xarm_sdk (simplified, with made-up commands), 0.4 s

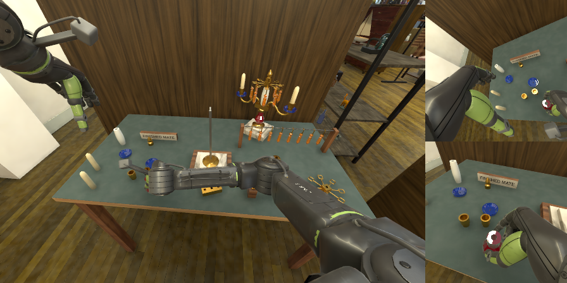R 526 76 65, 22 48 -85, 91 -41 0, 24, tips 15 19 124, 15 74 125, 6 43 74, -10 41 66, -21 39 60. L 522 144 370, 0 0 -100, -100 -1 0, 96, tips 15 12 123, 21 -106 124, 4 -106 125, -13 -107 122, -28 -104 102. Base. Head -19 41. Camera 103 -26 572, 72 -25 -65, -33 -95 0
right.set_servo_cartesian([526.0, 76.5, 64.8, -179.8, -32.0, 65.4])
right.set_gripper_position(214)
right.move_thumb(15.3, 19.5, 124.2)
right.move_index(15.0, 73.9, 125.0)
right.move_middle(5.9, 43.3, 74.2)
right.move_ring(-9.8, 40.6, 66.1)
right.move_little(-21.4, 39.0, 59.7)
left.set_servo_cartesian([521.6, 143.9, 369.8, 180.0, -0.1, -89.6])
left.set_gripper_position(850)
left.move_thumb(15.1, 12.0, 123.1)
left.move_index(21.1, -105.6, 124.2)
left.move_middle(4.0, -106.2, 125.3)
left.move_ring(-12.5, -106.9, 121.5)
left.move_little(-28.1, -104.4, 102.2)
base.move(0.0, 0.0, 0.0)
head.move(-19.0, 40.6)

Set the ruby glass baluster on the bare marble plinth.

right.set_servo_cartesian([525.7, 76.9, 64.5, -179.8, -32.0, 65.4])
right.set_gripper_position(153)
right.move_thumb(15.3, 24.5, 124.2)
right.move_index(15.0, 69.9, 125.0)
right.move_middle(5.9, 43.4, 74.8)
right.move_ring(-9.9, 40.9, 66.2)
right.move_little(-21.1, 38.9, 60.4)
left.set_servo_cartesian([521.7, 143.9, 369.6, 180.0, 0.0, -89.6])
base.move(-0.1, 0.0, 0.0)
